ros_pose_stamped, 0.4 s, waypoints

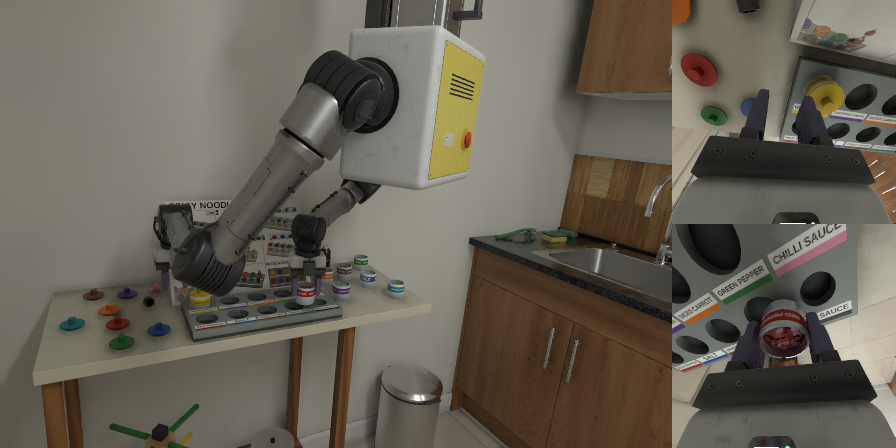R 277 -41 75, 0 -1 -100, -72 -70 1, 51. L 524 191 98, 12 -7 -99, -50 -87 0, 36. Base. Camera -346 858 537, 50 -83 -24, -84 -53 8
right_pose: {position: {x: 0.2774, y: -0.0407, z: 0.0749}, orientation: {x: 0.921, y: -0.388, z: -0.001, w: 0.003}}
right_gripper: {position: 0.0512}
left_pose: {position: {x: 0.5243, y: 0.1915, z: 0.0985}, orientation: {x: 0.964, y: -0.257, z: 0.065, w: 0.018}}
left_gripper: {position: 0.0363}
base: {forward: 0.0000, left: 0.0000, turn_left: 0.000}

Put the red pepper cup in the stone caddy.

right_pose: {position: {x: 0.3445, y: 0.0672, z: 0.0756}, orientation: {x: 0.945, y: -0.326, z: -0.002, w: 0.002}}
right_gripper: {position: 0.0473}
left_pose: {position: {x: 0.5759, y: 0.2946, z: 0.0800}, orientation: {x: 0.966, y: -0.257, z: 0.016, w: 0.003}}
base: {forward: 0.0000, left: 0.0001, turn_left: 0.000}
